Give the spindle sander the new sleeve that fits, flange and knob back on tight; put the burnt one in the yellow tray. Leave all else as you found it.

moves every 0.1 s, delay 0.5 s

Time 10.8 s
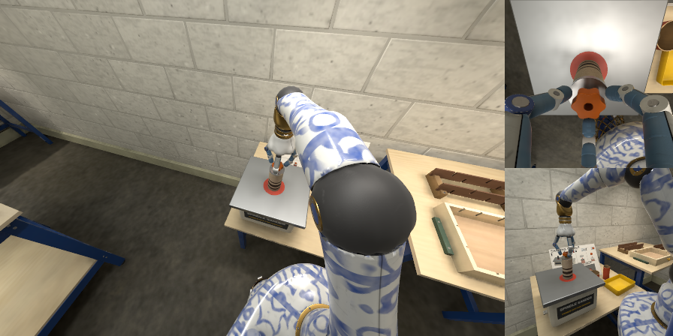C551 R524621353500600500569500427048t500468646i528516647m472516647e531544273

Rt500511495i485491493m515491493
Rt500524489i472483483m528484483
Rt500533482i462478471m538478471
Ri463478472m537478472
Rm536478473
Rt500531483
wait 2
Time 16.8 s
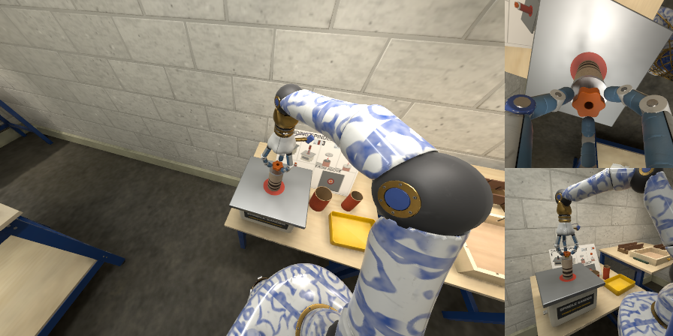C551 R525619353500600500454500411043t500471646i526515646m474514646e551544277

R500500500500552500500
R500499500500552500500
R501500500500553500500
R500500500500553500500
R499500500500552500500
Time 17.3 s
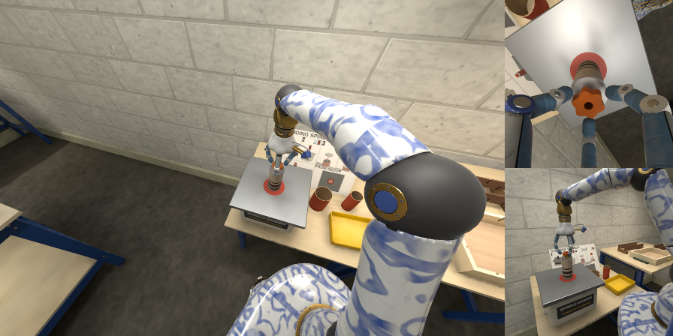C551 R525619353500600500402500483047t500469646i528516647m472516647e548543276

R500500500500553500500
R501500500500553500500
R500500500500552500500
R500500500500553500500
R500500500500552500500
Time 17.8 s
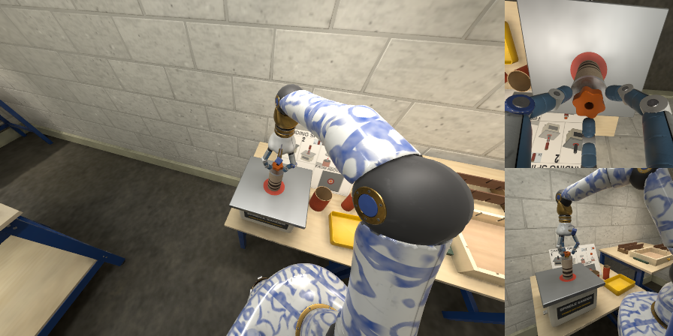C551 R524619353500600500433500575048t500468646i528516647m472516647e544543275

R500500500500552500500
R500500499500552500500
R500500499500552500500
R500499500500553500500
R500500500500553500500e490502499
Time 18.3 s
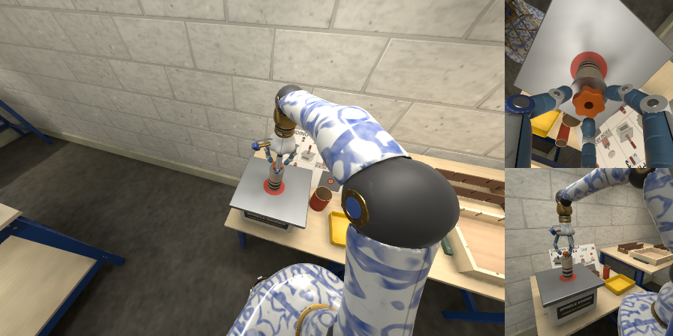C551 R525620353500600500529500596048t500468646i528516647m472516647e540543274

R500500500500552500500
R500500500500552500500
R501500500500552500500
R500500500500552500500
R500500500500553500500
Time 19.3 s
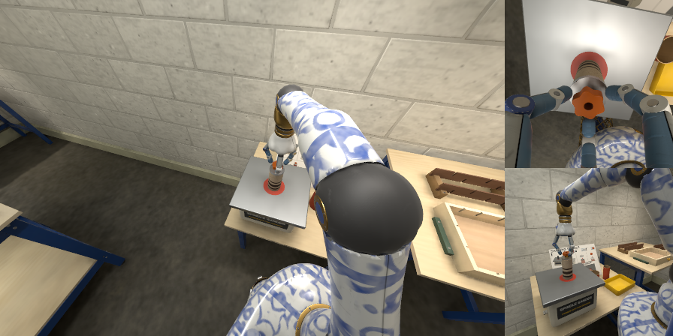C551 R524620353500600500573500431048t500468646i528516647m472516647e532544273

Rt500510500
Rt500505500i495497500m505497500
Rt500499500i495497500m505498500
Rt500507498i492496497m508496497
Rt500520492i477487488m523487488
Rt500532484i465480476m535480476
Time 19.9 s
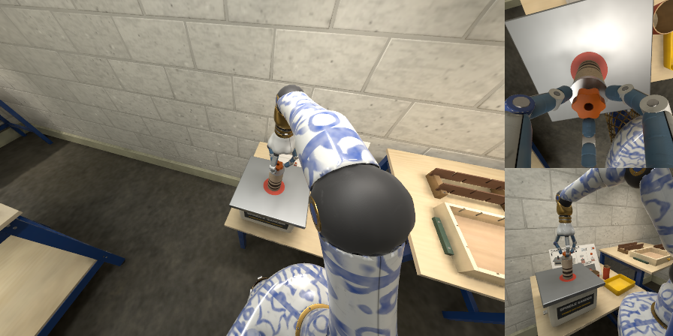C551 R524620353500600500552500414046t500469646i527515647m473516647e530544273

Rt500533481i462478471m538478471
R500499499500488500500
R500498499500467500500t500531482i463480472m537479472
R500498499500452500500
R501497499500448500500
R501497499500448500500
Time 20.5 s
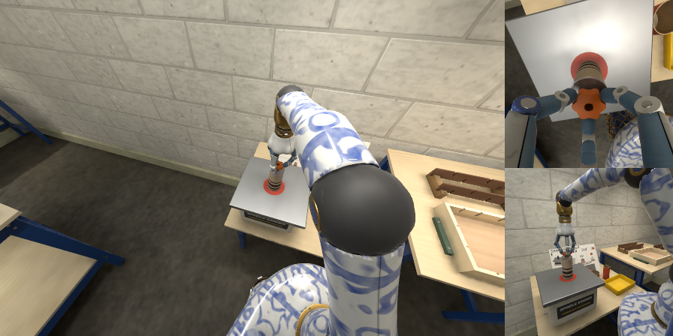C551 R524620353500600500552500415035t500475646i522512646m477513646e530544272

R501497499500447500500
R501497499500447500500e505498499
R501497499501448500500
R501496499500447501500
R502496499500447500500
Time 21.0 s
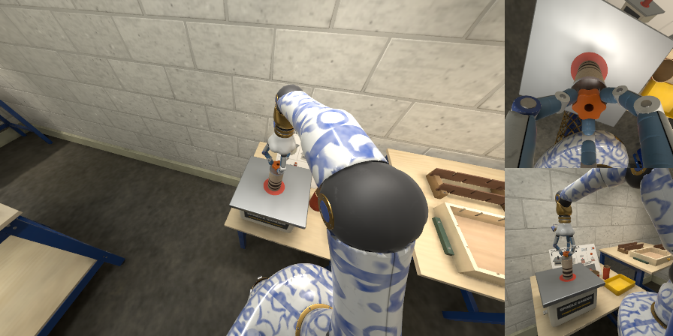C551 R524620353500600500596500471034t500476646i522511646m477513646e533543273

R502496499500448500500
R501496500500447500500
R501496500500447500500
R502496500500447501500
R501496500500448501500i462481472m537478472
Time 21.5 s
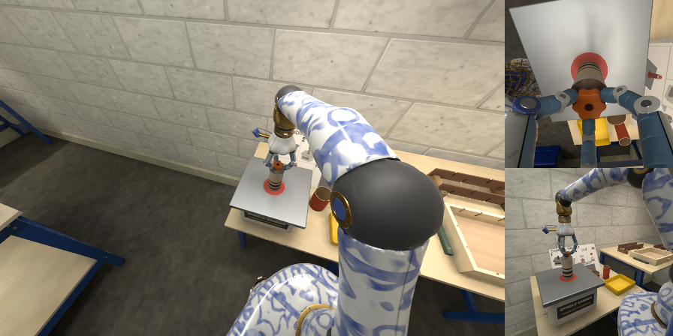C551 R524620353500600500576500565034t500476646i522511646m477513646e537543273

R501496500501448500500
R501496500501448500500
R501496501500448500500
R501496501500448500500
R500496501500448500500
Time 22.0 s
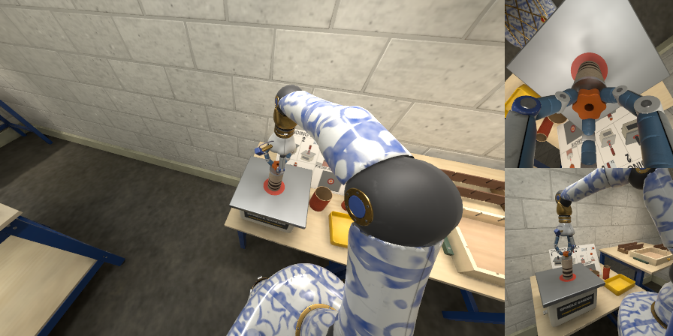C551 R524620353500600500485500599034t500476646i522511646m477513646e541543274

R500496501500448500500e503501501
R500496501500448500500
R499496500500448500500
R499496500500448501500
R499495500500448501500
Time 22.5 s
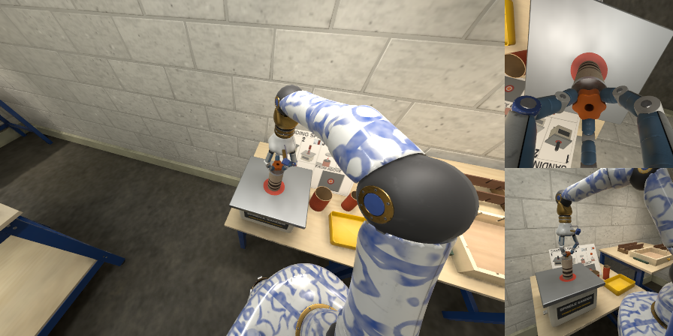C551 R525620353500600500409500540034t500476646i522512646m477513646e545543275

R499495500501447500500
R499496499501448500500
R499495499500448500500
R499495499500460500500
R499496499500482500500
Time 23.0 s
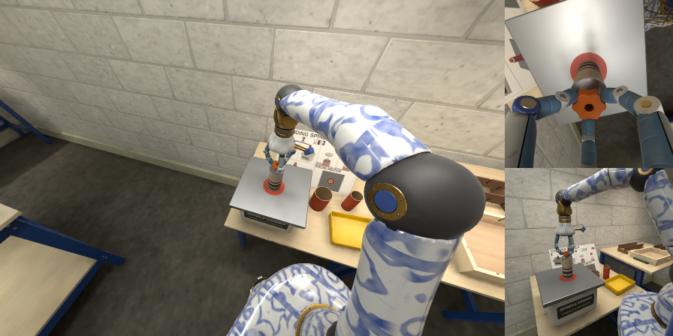C551 R525620353500600500417500444034t500476646i522512646m477512646e548543276

hold
hold
Rt500524488i469485481m530482481
R499495499500500500500t500508497i488495496m511493496
Rt500499500i501500500m500500501
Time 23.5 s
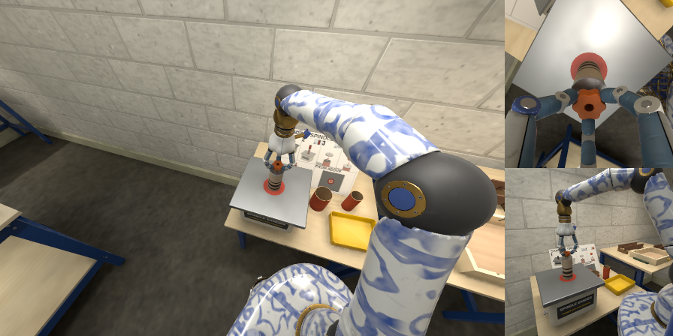C551 R525619353500600500488500401034t500476646i522512646m477512646e552544277

Rt500499500i501500500m499500500
Rt500499499i501500499m499501499
R500499499t500499499i501501499m498501499
Rt500497499i503502499m496503499
Rt500496500i503503499m497502500
Rt500496501
Ri501501500
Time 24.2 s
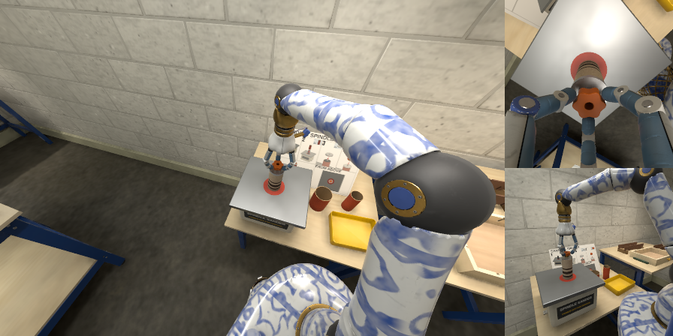C551 R524619353500600500490500401039t500473647i524513647m475513647e553544277

R500500500500504500500
R500500499500522500500
R500500499500542500500
R500500500500550500500
R501500501500551500500
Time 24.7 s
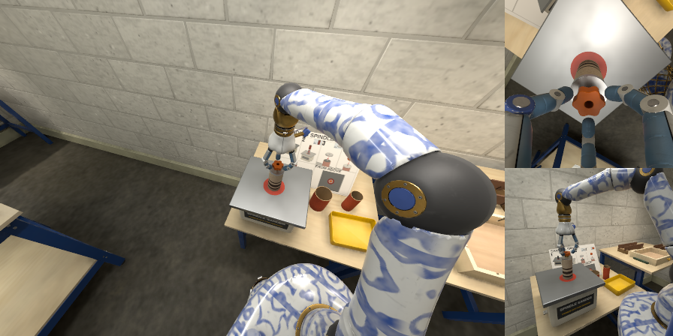C551 R524619353500600500489500401047t500469646i527516646m472515646e553544277

R501499500500552500500
R500499500500552500500
R499500500500552500500
R500500500500551500500
R500500500500551500500
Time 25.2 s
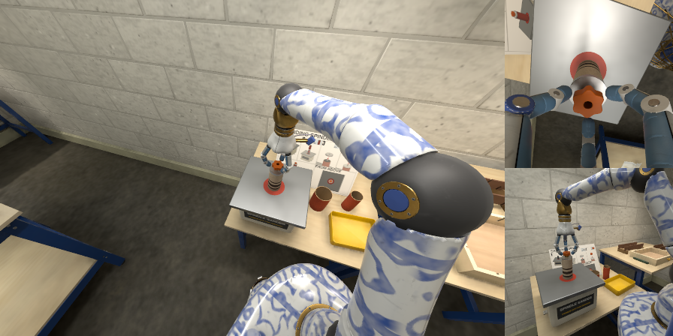C551 R524619353500600500440500420048t500468647i528516646m472515646e550543277

R500500500500552500500e490499498
R500500500500552500500
R500500500500551500500
R501500500500551500500
R500500500500552500500
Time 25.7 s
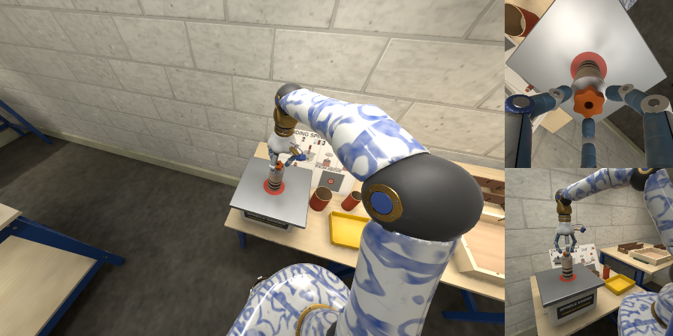C551 R524619353500600500400500508048t500468647i528516646m472515646e547543275

R500500499500552500500
R500500500500552500500
R501500500500552500500
R500500500500551500500
R500500500500551500500
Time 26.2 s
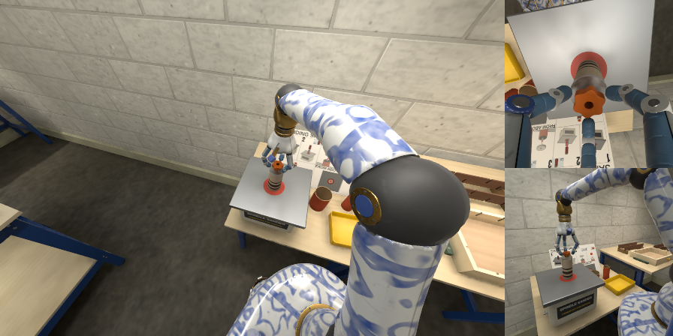C551 R524619353500600500452500588048t500468647i528516646m472515646e542543274

R500500500500552500500
R500500500500552500500
R500500499500552500500
R500500499500552500500e490501498
R501500500500551500500
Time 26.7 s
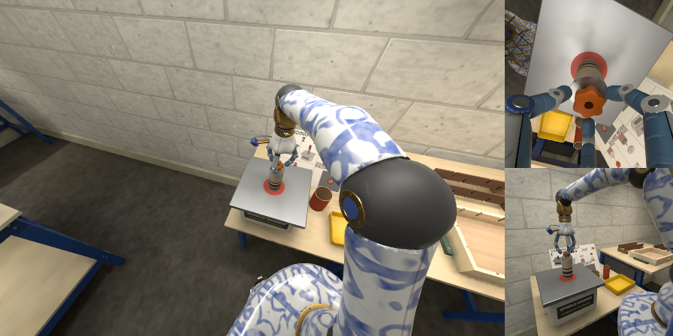C551 R524619353500600500549500587048t500468647i528516646m472515646e539543274

R500500500500551500500
R500500500500548500500
R500499500500529500500
R500499500500510500500
hold
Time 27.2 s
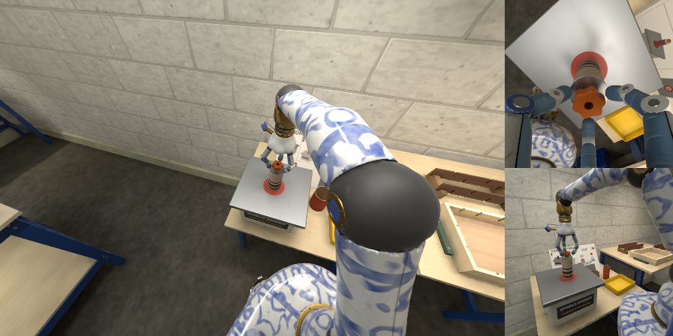C551 R524620353500600500600500505048t500468647i528516646m472515646e535543273

Rt500503500i498499500m502499500
Rt500509500i493496500m507497500
Rt500503499i497498499m504499499
R500500500t500513495i484491493m517491493
Rt500524488i472484483m528484483
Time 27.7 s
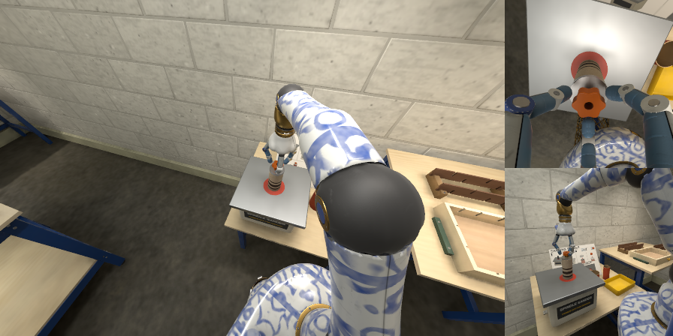C551 R524619353500600500582500443048t500468647i528516646m472515646e532543273

Rt500532483i464479474m536479474
R500499500500496500500i465480475
R500498500500478500500t500530484i466480476
R500498500500458500500i466479476m534479475
R501497499501450500500t500529484i467478476m535480475
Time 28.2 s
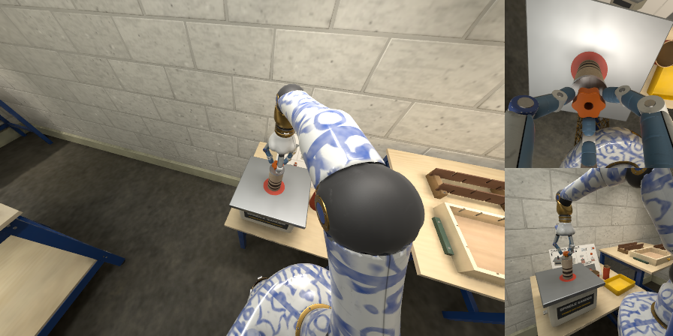C551 R524619353500600500582500443038t500473646i523513646m477514646e532544273

R501497499501449500500
R500497499500448500500
R500497499500448500500
R501497499500448500500
R501497499500448500500
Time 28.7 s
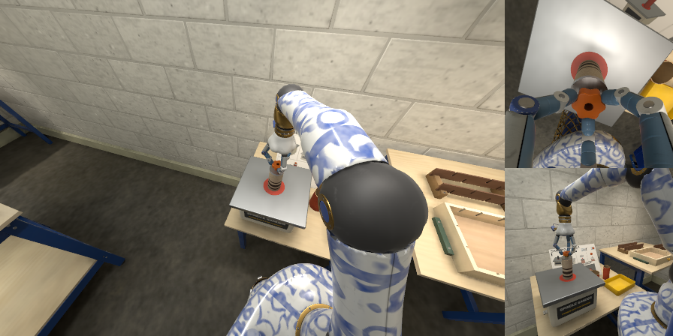C551 R524620353500600500597500474034t500475645i521514645m477512645e534543273

R501497499500448500500
R501497499500448500500
R501497499500448500500i468477476m536481475e504499500
R501496499500448501500
R501496499500449500500
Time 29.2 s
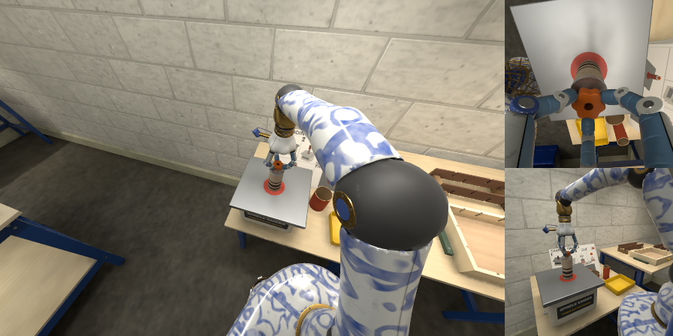C551 R524619353500600500574500567034t500475645i521513645m478512645e538543273

R501497500500448500500
R500496499500448500500
R500496499500448500500
R500496499500448500500
R500496499500449501500
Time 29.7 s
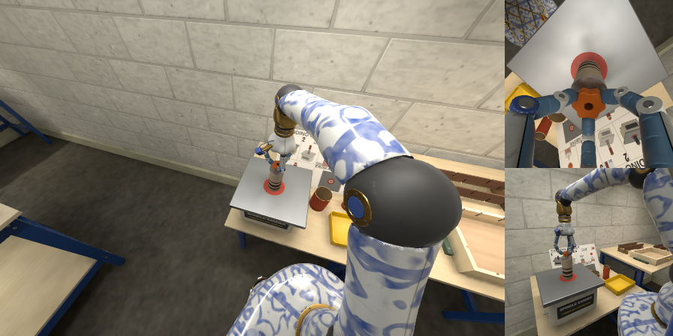C551 R525619353500600500483500599034t500475645i521513645m478512645e541543274

R501496499500449501500
R500496499500448500500
R500496499500448500500
R500496499500448500500
R500496499500448500500
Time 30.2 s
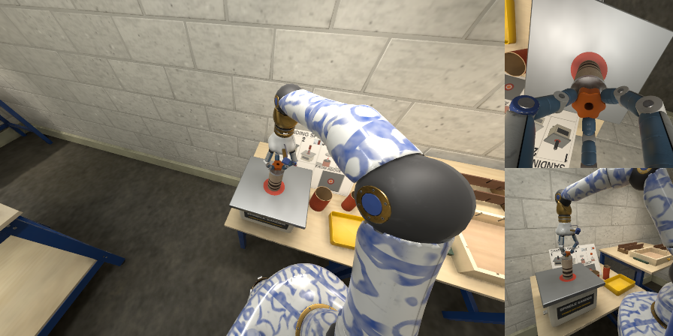C551 R524619353500600500408500539034t500475645i522513645m478512645e545543275

R500496499500448501500e504500500
R500496499500449501500
R500496499500451500500
R500496499500470500500
hold
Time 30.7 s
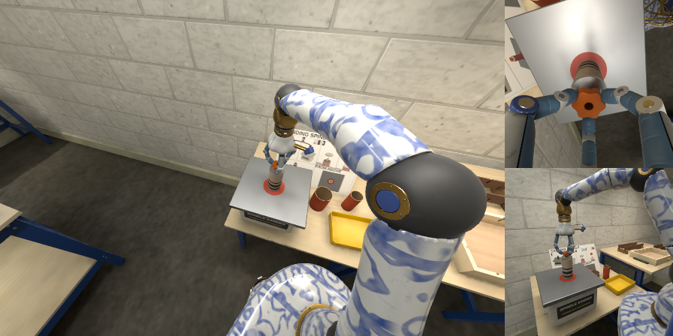C551 R524619353500600500417500444034t500475645i522513645m478512645e549543276

hold
hold
Rt500516493i481487490m519489490
Rt500501500i499500500m501500500
Rt500499500i501500500m499500500
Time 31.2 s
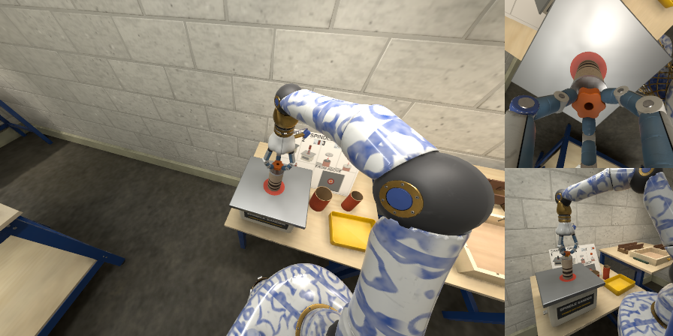C551 R524619353500600500489500401034t500475645i522512645m478512645e552544277

Rt500499500i501500500m499501500
Rt500499499i501500499m499501499
Rt500499499i501501499
Rt500499499
hold
R501500500500512500500m499500500
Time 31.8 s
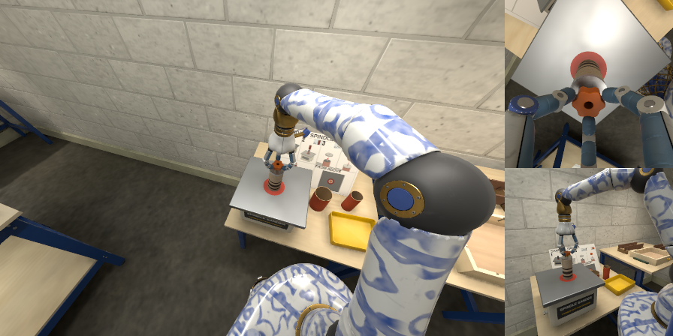C551 R524619353500600500489500401039t500472646i524514646m476513646e552544277

R501500500500533500500
R500500500500547500500
R500500500500552500500t500499501i501500501m499501501
R500500500500553500500i502501501m498501501
R500500500500553500500t500498501
R500500500500552500500m498501501
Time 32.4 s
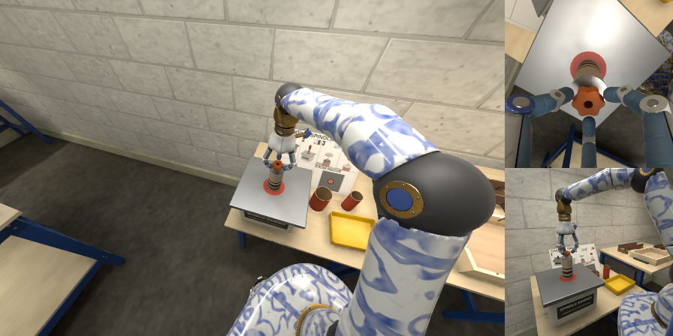C551 R525618353500600500474500403042t500471645i525514645m475514645e552544277

R500500500500552500500
R500499500500552500500
R500499500500552500500
R500500500500553500500
R500500500499553500500
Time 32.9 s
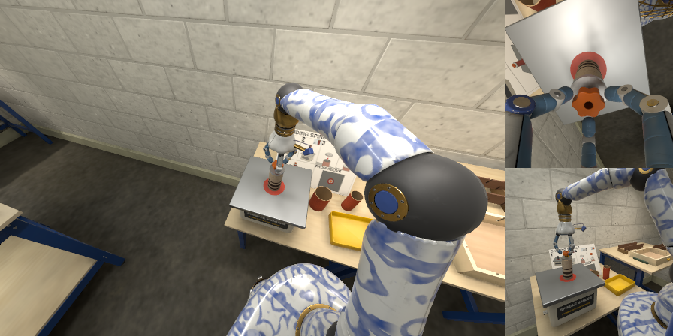C551 R524619353500600500405500470045t500469646i527515646m474515646e548543276

R500500500499553500500
R501501500500552500500
R501500500500552500500
R500499500500553500500e490500498
R500500500500553500500
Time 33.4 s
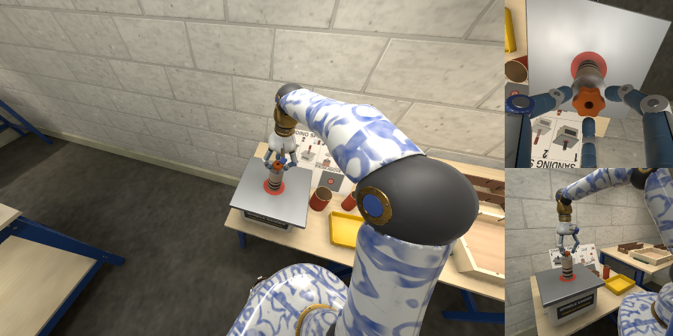C551 R524619353500600500424499565047t500469646i527515646m473516647e545543275

R500500499500552500500
R501500500500553500500
R500500500500553500500
R500500500500553500500
R500500500500553500500
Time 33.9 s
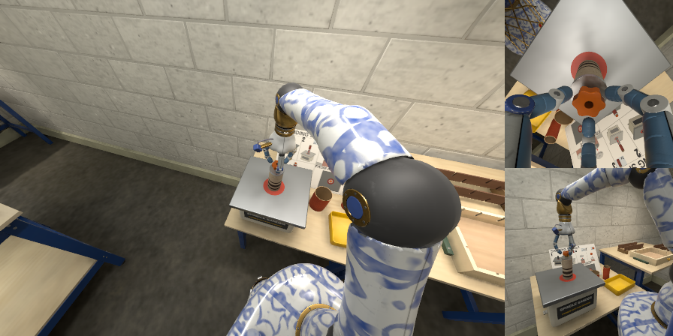C551 R524619353500600500516500599047t500469646i527515646m473516647e541543274

R500500500500552500500
R500500500500552500500
R500500500500552500500
R500500500499553500500
R500500500499540500500e490502499
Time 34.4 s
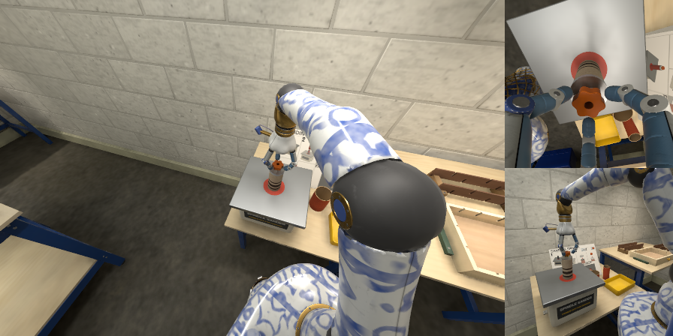C551 R524619353500600500593500538047t500469646i527515646m473516647e537543273

R501500500500518500500
hold
hold
R500500500500500499500t500505500i496498500m504498500
Rt500510500i492496500
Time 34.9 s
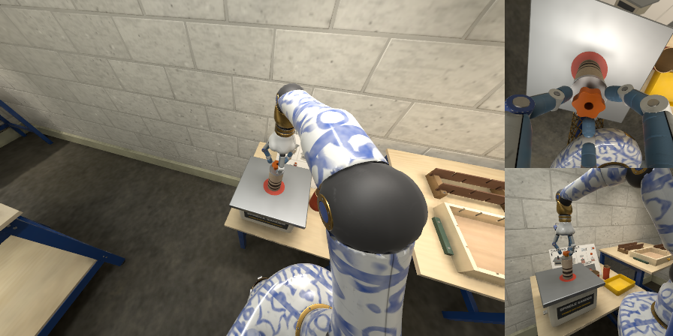C551 R524619353500600500582500443047t500469646i527515646m473516647e533543273

R500499500500500500500t500507500m505498500
Rt500499500i497498500m505498500
R500500499t500506497i493496497m508495497
Rt500520491i478487488m523486488
Rt500531485i466481477m534480477
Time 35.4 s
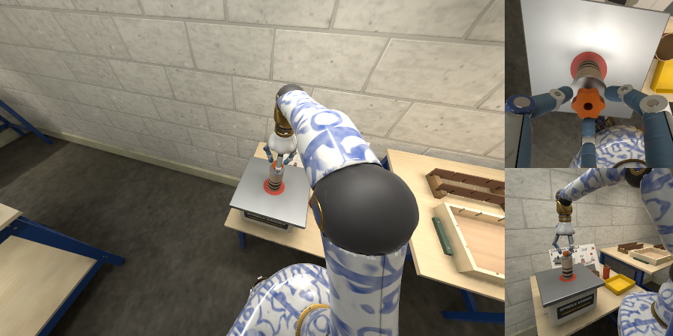C551 R524619353500600500577500436043t500471646i526515646m474515647e531544273

Rt500525489i472484483m528484483
R500499499500488500500
R501498499500467500500t500526487i470482480m531482480
R501498499500453500500t500529484i466480476m534479476
R500498499500448500500t500532482i464479472m536478472
R500497499500447500500
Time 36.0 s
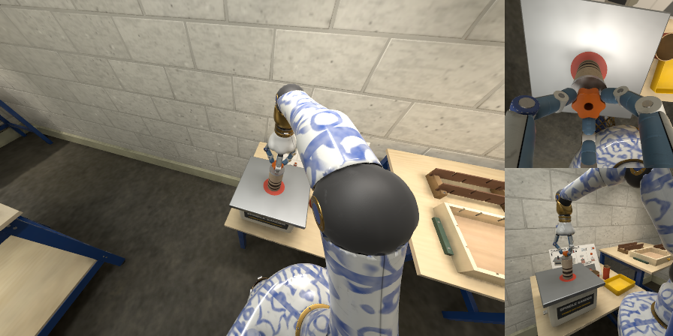C551 R524619353500600500577500436035t500474646i522513646m477513646e531544273

R501497499500446501500i463479472m536478473
R501497499500447501500
R501497500501448500500
R501497500501447500500
R501497500500447500500
